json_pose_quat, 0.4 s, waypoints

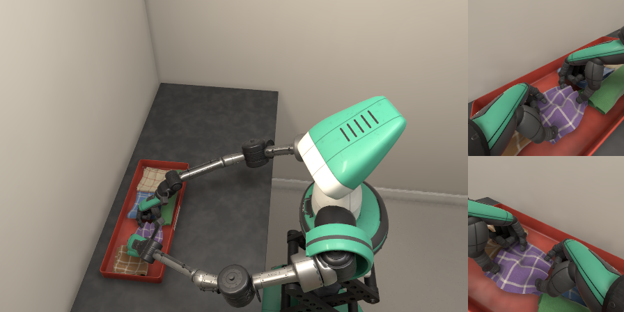R 690 -33 871, -2 36 -93, 100 8 1, 26, tips 16 19 124, 15 76 126, 6 43 74, -10 41 66, -21 39 59. L 679 50 872, -11 -42 -90, -97 25 0, 35, tips 16 -12 124, 15 -81 125, 6 -43 74, -10 -41 66, -22 -39 59. Base. Camera 254 805 2229, 8 -67 -74, -99 -12 0
{"right": {"position": [0.690, -0.033, 0.871], "rotation": [0.132, -0.665, -0.724, -0.126], "gripper": 0.026, "thumb": [0.016, 0.019, 0.124], "index": [0.015, 0.076, 0.126], "middle": [0.006, 0.043, 0.074], "ring": [-0.010, 0.041, 0.066], "little": [-0.021, 0.039, 0.059]}, "left": {"position": [0.679, 0.050, 0.872], "rotation": [0.176, 0.599, -0.769, 0.137], "gripper": 0.035, "thumb": [0.016, -0.012, 0.124], "index": [0.015, -0.081, 0.125], "middle": [0.006, -0.043, 0.074], "ring": [-0.010, -0.041, 0.066], "little": [-0.022, -0.039, 0.059]}, "base": [0.000, 0.000, 0.000]}

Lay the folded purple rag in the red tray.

{"right": {"position": [0.689, -0.033, 0.870], "gripper": 0.035, "thumb": [0.014, 0.011, 0.125], "index": [0.015, 0.079, 0.125], "little": [-0.021, 0.040, 0.059]}, "left": {"position": [0.679, 0.050, 0.871], "gripper": 0.039, "thumb": [0.014, -0.009, 0.124], "index": [0.015, -0.082, 0.125], "middle": [0.006, -0.043, 0.073], "little": [-0.021, -0.039, 0.059]}}
